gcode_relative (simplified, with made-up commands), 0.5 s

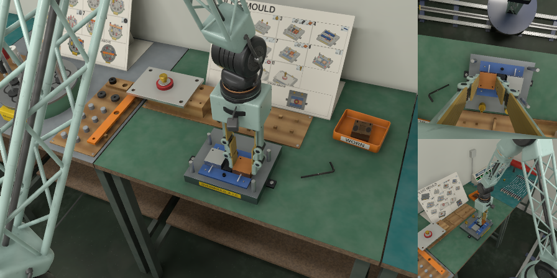R 597 -159 844, 0 0 -100, -1 100 0, 50. Base. Camera -55 -458 1672, 60 36 -72, 44 -90 -9

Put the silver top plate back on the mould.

G91 G1 X2.6 Y3.8 Z16.8 A0.0 B0.1 C2.0 S59.2
